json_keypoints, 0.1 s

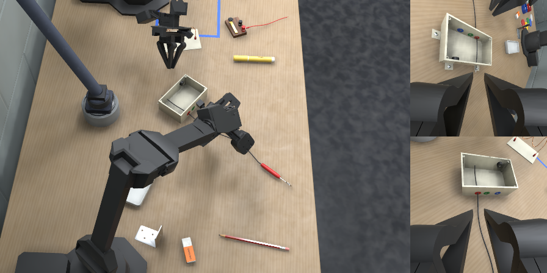R 281 -46 912, -31 51 -80, 61 75 25, 16. L 185 110 940, -5 -70 -71, -48 -61 63, 16. Camera 265 -842 2128, 2 52 -85, 100 3 4
{"right": {"points": [318.8, -107.6, 1007.5, 270.3, -59.7, 907.2, 292.2, -32.4, 916.1]}, "left": {"points": [191.1, 193.8, 1025.8, 176.2, 98.8, 951.8, 193.6, 120.9, 928.8]}}

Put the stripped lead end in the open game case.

{"right": {"points": [320.0, -101.0, 994.3, 268.4, -52.4, 895.8, 288.3, -24.0, 906.1]}, "left": {"points": [184.3, 189.0, 1013.6, 171.9, 94.1, 939.0, 187.0, 117.5, 915.6]}}
